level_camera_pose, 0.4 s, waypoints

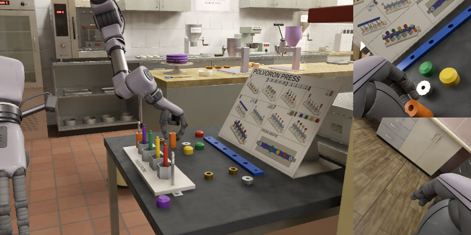R -245 273 466, 0 100 0, 36 0 -93, 96, tips 15 -12 123, 26 105 124, 5 106 125, -16 106 122, -40 102 103. L -13 353 1111, 0 100 0, -96 0 -28, 28, tips 15 -25 125, 22 -69 125, 5 -68 125, -11 -40 66, -27 -38 59. Base. Camera 397, 0 25 97, 100 0 0
R439568366500600500536500407096t500500500i500500500m500500500r500500500l500500500 L497588528500600500404500472028t500500500i500500500m500500500r500500500l500500500 B500500500

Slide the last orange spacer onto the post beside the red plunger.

L497590528500600500404500472003t500492500i499509500m500508500
